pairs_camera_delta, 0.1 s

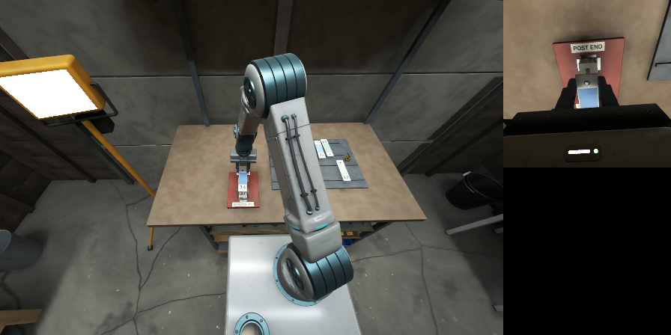R -41 11 851, -7 65 76, 100 2 7, 35. Base. Camera 795, 0 -59 -81

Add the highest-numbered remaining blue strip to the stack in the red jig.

position x=+0 y=+12 z=+18 rotation rx=+0.3 ry=+0.0 rz=+0.0 grip=-6 | base forward=+0 left=+0 turn_left=+0.0
